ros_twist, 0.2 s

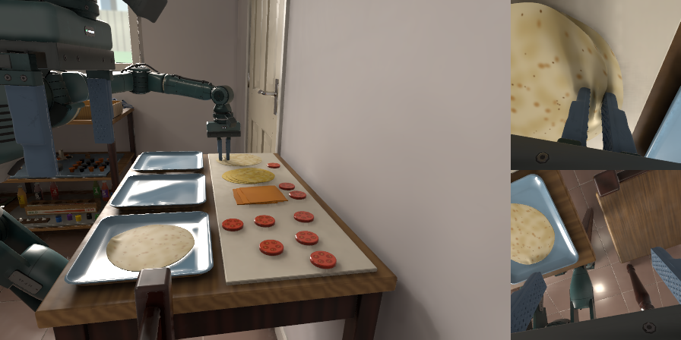R 383 -290 232, -1 0 -100, 0 -100 0, 110. L 493 426 22, 3 0 -100, -99 -15 -2, 14. Base. Camera 546 -599 310, 5 95 -31, 100 -4 3

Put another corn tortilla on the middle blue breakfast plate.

right_twist: {linear: {x: 0.000, y: 0.000, z: 0.000}, angular: {x: 0.00, y: 0.00, z: 0.00}}
right_gripper: {position: 0.110}
left_twist: {linear: {x: 0.020, y: 0.007, z: -0.004}, angular: {x: 0.00, y: 0.01, z: 0.00}}
left_gripper: {position: 0.007}
cmd_vel: {linear: {x: 0.000, y: 0.000}, angular: {z: 0.00}}
